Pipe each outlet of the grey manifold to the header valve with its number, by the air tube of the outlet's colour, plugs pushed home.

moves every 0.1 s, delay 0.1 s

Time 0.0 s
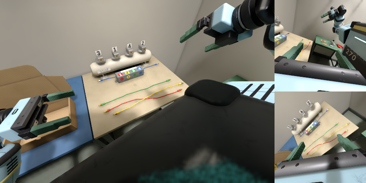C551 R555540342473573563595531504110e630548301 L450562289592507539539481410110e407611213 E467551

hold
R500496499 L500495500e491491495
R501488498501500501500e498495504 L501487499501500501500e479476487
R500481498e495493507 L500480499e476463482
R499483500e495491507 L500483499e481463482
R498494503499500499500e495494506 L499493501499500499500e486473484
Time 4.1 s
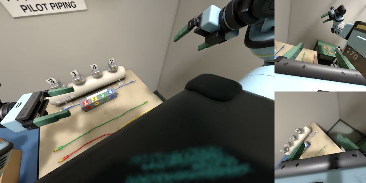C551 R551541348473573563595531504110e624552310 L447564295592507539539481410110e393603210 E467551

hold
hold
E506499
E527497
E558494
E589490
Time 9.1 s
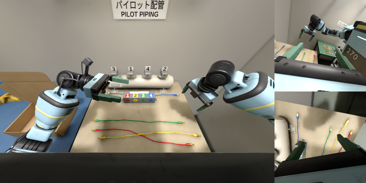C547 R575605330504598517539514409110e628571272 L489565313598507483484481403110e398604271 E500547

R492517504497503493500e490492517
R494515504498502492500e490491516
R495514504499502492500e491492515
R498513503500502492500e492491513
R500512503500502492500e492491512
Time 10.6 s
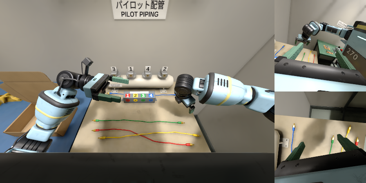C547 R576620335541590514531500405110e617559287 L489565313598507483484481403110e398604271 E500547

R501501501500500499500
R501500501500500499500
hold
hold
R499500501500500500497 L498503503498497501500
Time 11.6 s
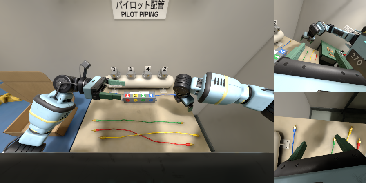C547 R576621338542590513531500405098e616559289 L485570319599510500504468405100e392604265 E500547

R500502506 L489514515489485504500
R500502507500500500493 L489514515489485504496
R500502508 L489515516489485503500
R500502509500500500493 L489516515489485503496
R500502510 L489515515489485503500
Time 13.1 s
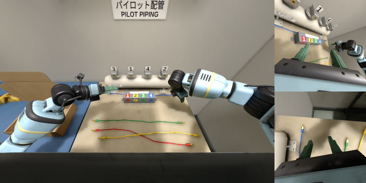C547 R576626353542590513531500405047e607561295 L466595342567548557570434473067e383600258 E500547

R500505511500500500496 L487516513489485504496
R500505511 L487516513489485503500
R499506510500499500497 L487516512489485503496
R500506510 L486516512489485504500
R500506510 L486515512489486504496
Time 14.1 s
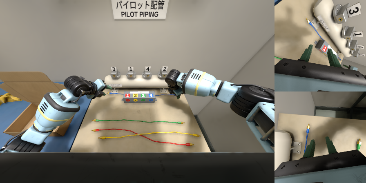C547 R576632364542590514531500405036e599564298 L451612355525579556575447541047e394602270 E500547

R500506508 L487516510489485503496
R499506507 L486515510489485504500
R500505506 L487515510489485504496
R500505506 L487515510489485503500e511492516
R500504505 L488517511489486503497e506487517
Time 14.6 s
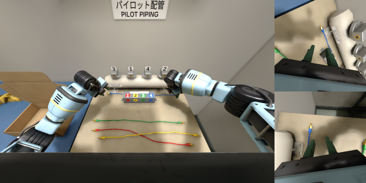C547 R576635368542590514531500405036e596566300 L444620360505590543562463570039e401600278 E500547

R500504505 L489525515490487503500e504485518
R500504505 L491533520492490503500e508488516
R500503504 L494532520496494502500e511495511
R499502503 L498525517
R500503502 L500516509
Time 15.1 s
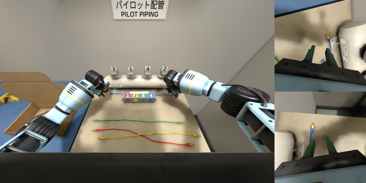C547 R576637370542590514531500405036e593567300 L440635369496595532551475582036e405595285 E500547

R500502502 L500507504
R500501502
hold
hold
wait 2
R505504506501502501500 L501504507500496500500
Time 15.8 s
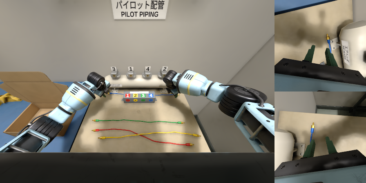C547 R576638371542590514531500405036e592567301 L440637370496594533552474582036e406595285 E500547

R510508513501504501500 L503509515500492500500
R515513520502505501500 L505514523499488499500e521489518
R516516523503506501500 L506518527499486499500e524482523
R515519521503505501500 L505520528500487500500e528480522
R511520516502503500500 L505522524501490500500e530483519
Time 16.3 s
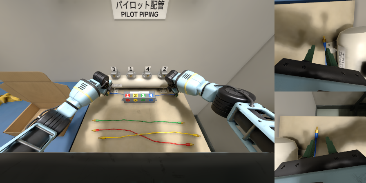C547 R582644379541590513523504403036e582571303 L443644380491595530535475590036e418589295 E500547

R506518508 L503520515501494500500e522488512
R501515503 L501518506e513496505
R500510501501500500500 L500511501
L500505500
hold
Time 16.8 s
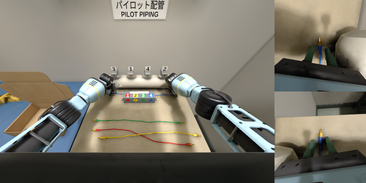C547 R584651382542590514521505402036e573575303 L443652386488594530529474592036e425586298 E500547

hold
hold
R501501501500500500464 L500504499500500500465
hold
hold
L501501502
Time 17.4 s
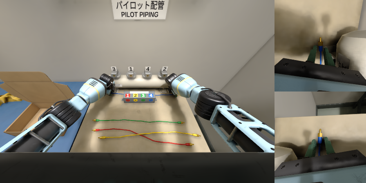C547 R585651382542590514521505402014e573575304 L443652386488595530529474592013e425586298 E500547

hold
hold
hold
hold
R499490497 L501489498
R499478494 L501476494
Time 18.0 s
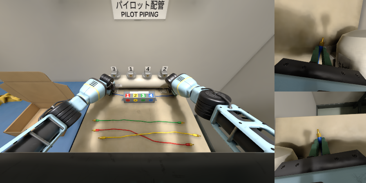C547 R584651382542590514521505402011e575574303 L444652386488595530529474592012e423586298 E500547

R498466491500498500500 L502464490500502500500
R497462487500496500500e540477496 L504460485499504501500
R496457484500495500500e540473494 L505455483499506501500
R495454481499493500500 L506451480499507501500
R493455477499491501500 L508454474498509501500
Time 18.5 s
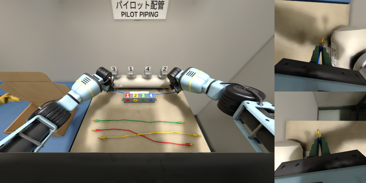C547 R583632376541590517527506404011e597562300 L445631379489594531535474590012e411584296 E500547

R491457473499489501500 L512459467498511501500
R486468466500487500500 L516472459498514502500
R481481459500484500500 L519485452498516502500
R480493457499482501500 L524497450498516502500
R481498460499481501500e522495484 L529502452498517502500e490501494
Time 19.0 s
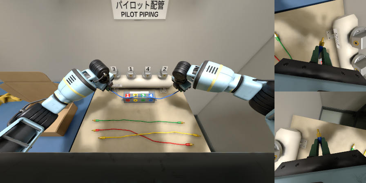C547 R575615358535590527550507414011e613556291 L453616358493595531556478580012e401584291 E500547

R485500470500481501500 L537505459497518503500e500497502
R490499481500482501500 L544506469497518503500e515500508
R497499493499482501500 L552507478497518502500e528504512
R502498502500481501500 L555506485498517502500
R504497506500481501500 L556506488498516502500
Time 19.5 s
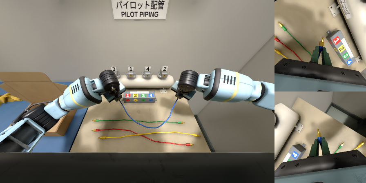C547 R570614348523590537576507435011e622553285 L475618341499596528579484558012e410585295 E500547

R505496507501481501500 L556507489498516501500
R505495507501482501500 L555507489499517501500
R505495507500482501500 L555507489499517502500
R505495507500481501500 L555506489498516502500
R505496507501481501500 L555507489498516502500
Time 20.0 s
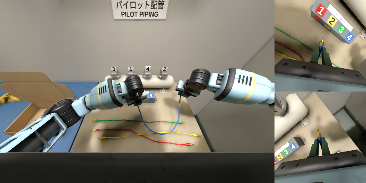C547 R573612351507590543593509465011e628552278 L505622334503597525594489532012e434584300 E500547

R505496506501482501500 L551514491499516501500
R504496506500483501500 L546523493499516501500
R503497505500486501500 L530536499499514501500
R503497504500489500500 L513545506499510501500
R501499502500493500500 L502541514499506500500
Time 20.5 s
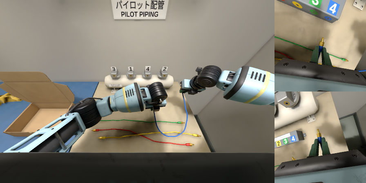C547 R575610354493590544599511495011e631551274 L527634332506598521600493505012e450586298 E500547

R500499501500496500500 L499527519500503500500
L499513516
L500504509
R500500500
hold
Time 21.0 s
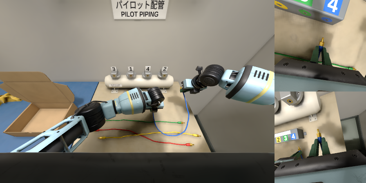C547 R575609355491590543599510500011e631551274 L528644338507598520600493501012e453586297 E500547

L499501500
hold
hold
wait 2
Le499491505
L501499500e498483509
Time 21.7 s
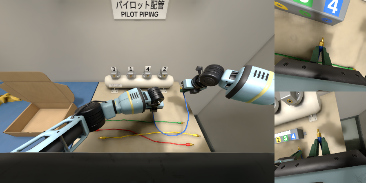C547 R575609355491590543599510500011e631551274 L528644338507598520600493501012e453585298 E500547

Le498481510
Le499482509
L499500504499501500500e501485506
L499499511498501500500e505490503
L499500516496501500500
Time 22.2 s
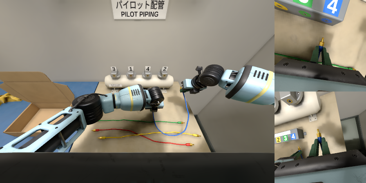C547 R575609355491590543599510500011e631551274 L528644340506598520600493500012e453577302 E500547

L499500518496501500500
L499499518497501500500
L500499515
L500500512499500500500
L500500510
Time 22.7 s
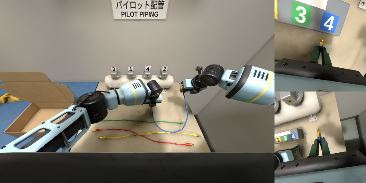C547 R575609355491590543599510500011e631551274 L527644348507599514600493500012e459575301 E500547

L499500510
L500500511
L500500514501500499500
L500500518503500499500
L500500521
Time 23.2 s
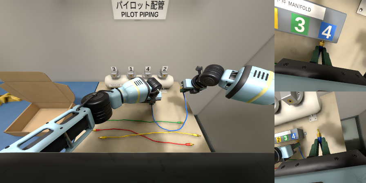C547 R576609355491590543599510500011e631551275 L527644353507599513600493500012e465574300 E500547

L500500526505500500500
L499500528
hold
L500500517
L500500509505500499500
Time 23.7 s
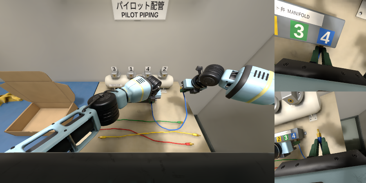C547 R576609355491589544599510500011e631551275 L527644356506599511600494500012e470572299 E500547

L500500503
L500500499503500499500
L500499498
L500499498
hold
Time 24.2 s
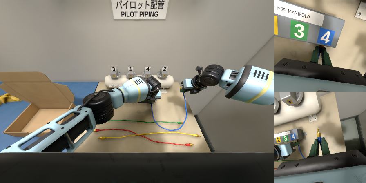C547 R575609355491590543599510500011e631551274 L527644354507599513600493500012e464573299 E500547

hold
L500500497500501500517
hold
hold
hold
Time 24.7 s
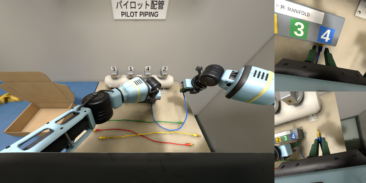C547 R575609355491590543599510500011e631551274 L527644354507599513600493499029e464574300 E500547

L500494500
L499483498
R494499501 L497471493
R485499504 L495463485
R473500508e485498519 L494459478
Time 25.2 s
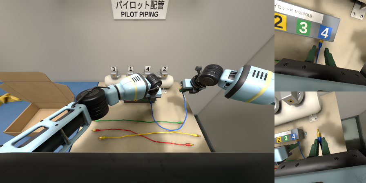C547 R572609355491590543599510500011e629551276 L526633351507599514600493499029e456570304 E500547

R463500511 L492459472
R456499513 L486462470500498500500
R453500513 L476467471499496500500
R451500514 L465474477499494500500
R451500514 L456484486499492500500
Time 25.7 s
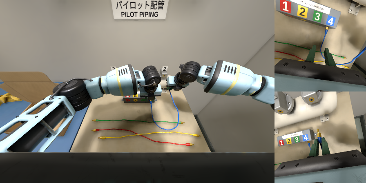C547 R550610363491590543599510500011e614552291 L516615337507599515600493504029e437564308 E500547

R451500514 L450492493499491501500
R451499514e459499524 L447497496499490501500
R455499516e459498521 L447499497500490500500
R461499520e460500517 L447499498500490500500
R473500522e467501513 L447499498499490500500
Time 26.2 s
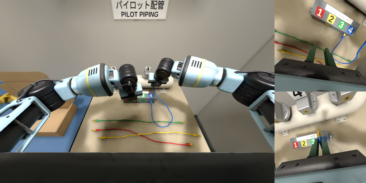C547 R525610371491590543599510500011e592553304 L488612334504599516597493522029e412564304 E500547

R486500524 L448499498499490500500
R496500520 L450500497500490500500
R500498512 L453498498500491501500
R501499504 L460499498499492501500
L470500499499494500500
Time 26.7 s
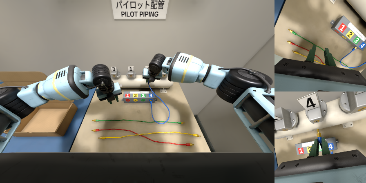C547 R522609379490590543599510500011e585553306 L462611333501599515592493539029e391563293 E500547

L482500499500496500500
L493500500
L499500500
hold
hold
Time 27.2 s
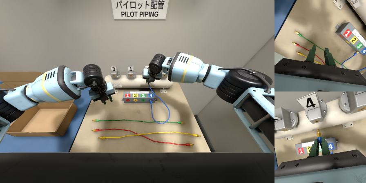C547 R522609379490590543599510500011e585553306 L457611333500599515590493542029e388563291 E500547

hold
R500500507498500500500
R501500513495501500500
R501500513
R500500511498500500500
R500500509
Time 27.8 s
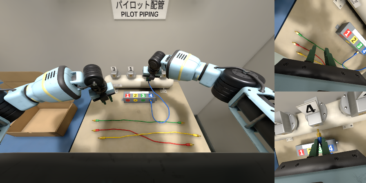C547 R522609384491592539599510499011e579553307 L458611333500599515591493542029e388563291 E500547

R500500508
R500500510501500500500
R500500513
R500500516502500500500
R500500519
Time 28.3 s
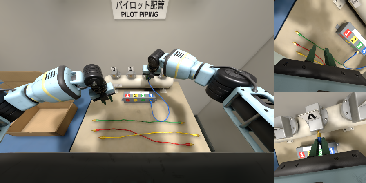C547 R522609389491592537599510499011e574553309 L457611333500599516591493542029e388563292 E500547

R500500523504500500500
R500500527
R500500524506501501500
R500500519
R501500513505500501500
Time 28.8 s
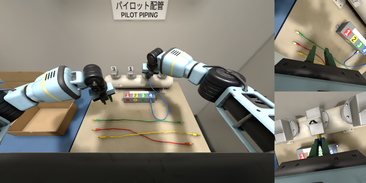C547 R522609392491593536600510499011e569554310 L457611333500599516591493542029e388563293 E500547

R501500506504500501500
R500500501503500501500
R500500498
R500500498
hold
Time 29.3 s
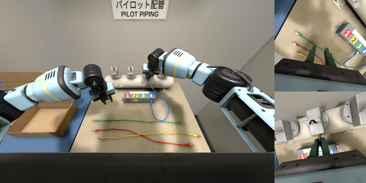C547 R522609390490592538599511499011e574554308 L457611333500599515591493542029e388563291 E500547

hold
R500500498500501500517
hold
hold
hold
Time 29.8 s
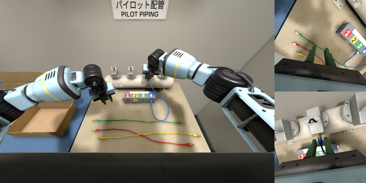C547 R522609390491592538599511499028e574554308 L457611333500599515591493542029e388563291 E500547

R500494498 L499501500500499500500
R501483492 L498502500500497501500
R502477481e520484497 L496503499501495502500
R502479466e529484495 L496504498501493502500
R504488458499503499500e532489492 L494505497501491502500
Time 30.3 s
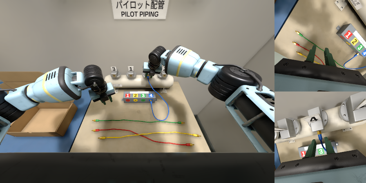C547 R523602384491592539599511499028e583549307 L456613333498599516588494547029e388564291 E500547

R510500458499510499500 L493507497501490503500
R514507466499515499500 L492506497501489503503
R517512474499518499500 L493507497501489503500
R519514479498519499503 L492507496501489503500
R519514481498519499500 L492507496501489503500
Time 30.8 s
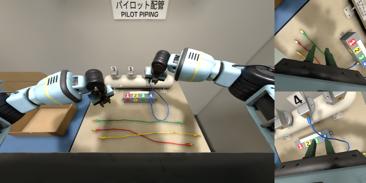C547 R529604366501592539597509476028e594549303 L453616331490598517578497563032e388565290 E500547

R519513482499519498500 L492507497501488503500
R518513481499519498500 L492507497501488503500
R519513481499519499500 L492507496501489503500
R519513481499519499500 L492507496501489504500
R519513481499519498500 L493507496501488504500
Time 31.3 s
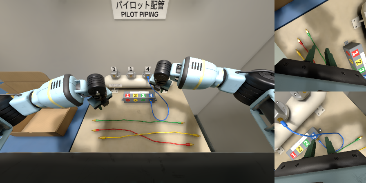C547 R539611355516593534582507444031e598552301 L448620329481597516563500578032e388568290 E500547

R519513480499519498500e506503497 L493507496501488503500
R518513480499519499503 L492507496501489503503
R518512480499519499500 L492507496501489503500
R518513480499520498500 L492507496501488503500
R518513480499519498500 L492507496501488503500
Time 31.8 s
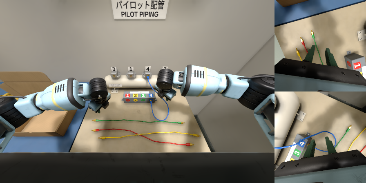C547 R549618344529593525557504418034e602556299 L444623327472595513544501590035e389570289 E500547

R518513480499519499500 L492508496501489503500
R518512480499519499500 L493509496501489504500
R518514479499519499500 L492512495501489504500e502503500
R519517478499519498500 L492516495502489503500
R521521476499519498500 L491518496502489503500
